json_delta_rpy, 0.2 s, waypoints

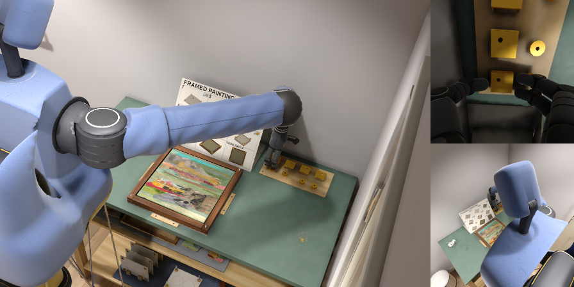R 860 -524 21, 0 1 -100, -100 0 0, 49, tips 0 -37 159, 15 35 161, -15 35 161. Base. Camera -646 -862 1571, 66 28 -70, 43 -90 5

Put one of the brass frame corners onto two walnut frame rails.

{"arm": {"position": {"x": -0.1, "y": -0.7, "z": -0.7}, "rotation": {"roll": 0.0, "pitch": -0.1, "yaw": 0.0}, "grip": 0.20, "thumb": {"thumb_x": 0.0, "thumb_y": 8.0, "thumb_z": -1.0}, "index": {"index_x": 0.0, "index_y": -6.8, "index_z": -0.6}, "middle": {"middle_x": 0.0, "middle_y": -6.2, "middle_z": -0.5}}, "base": {"forward": 0.0, "left": 0.1, "turn_left": 0.0}}
